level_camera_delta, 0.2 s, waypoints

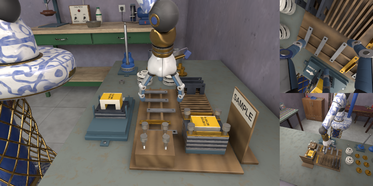R 62 285 551, 2 96 27, -8 27 -96, 121, tips 0 -69 147, 59 34 147, -59 34 147. Base. Camera 355, -2 47 88, 100 3 0

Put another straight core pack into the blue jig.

R499500500500500500501t500500500i499500500m501500500 B500500500
